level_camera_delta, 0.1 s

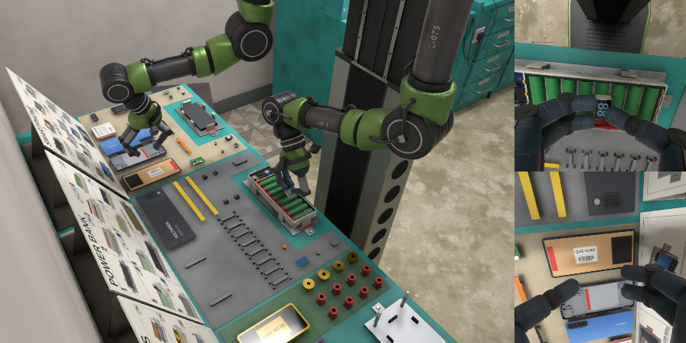R -301 778 945, -12 99 -8, -82 -14 -56, 42, tips 0 -30 130, 12 29 131, -12 29 131. L 101 810 826, -3 100 3, 56 4 -83, 8, tips 0 14 129, 12 -12 131, -12 -12 131. Base. Camera 1670, 1 67 74, 100 -2 0

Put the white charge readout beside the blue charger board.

R500500500500500500501t500500500i500500500m500499500 L452499560500500500496t500499500i500502499m500502499 B500500500
